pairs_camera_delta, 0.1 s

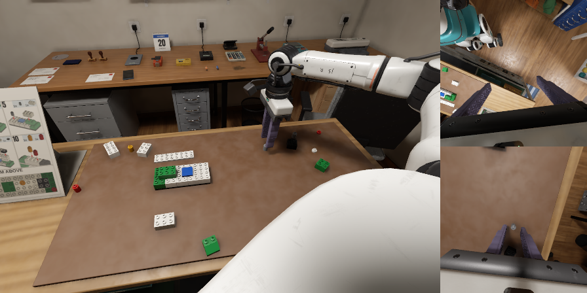R 157 -25 692, 0 73 69, -15 -68 72, 38. L -454 170 -42, 0 73 68, -73 47 -50, 128. Base. Head -43 43. Camera 1371, 0 -73 -68

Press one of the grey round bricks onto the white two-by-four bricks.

R: position x=+0 y=+0 z=+0 rotation rx=+0.1 ry=+0.1 rz=-0.1 | L: position x=+0 y=+0 z=+0
